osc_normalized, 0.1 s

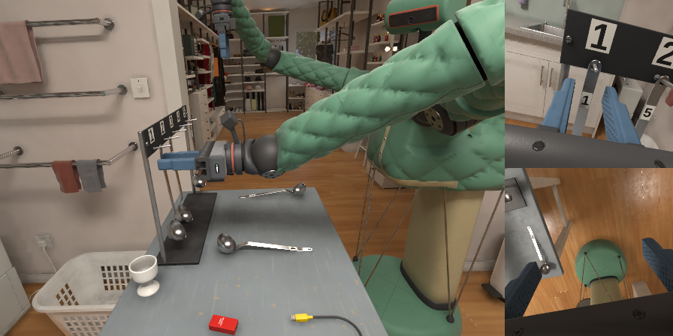R 739 -44 445, 0 0 -100, 0 -100 0, 110. L 819 499 231, 100 3 0, 3 -100 0, 31. Camera 637 1017 405, 2 -94 -35, -100 -1 -4

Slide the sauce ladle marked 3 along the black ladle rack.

[-0.002, 0.000, 0.001, 0.000, 0.000, 0.000, -1.00, -0.079, -0.022, 0.003, 0.000, 0.000, 0.000, 0.44]
